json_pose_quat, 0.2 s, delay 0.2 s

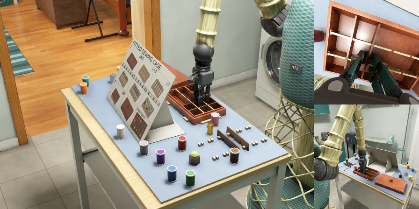R 511 -231 50, 1 -1 -100, -14 -99 0, 24. Base. Camera 1631 1027 1032, -49 -70 -51, -81 59 -3
{"arm": {"position": [0.511, -0.231, 0.050], "rotation": [0.002, 0.997, -0.071, 0.007], "gripper": 0.024}, "base": [0.000, 0.000, 0.000]}

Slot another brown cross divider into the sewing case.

{"arm": {"position": [0.512, -0.222, 0.078], "rotation": [0.002, 0.999, -0.036, 0.006]}}
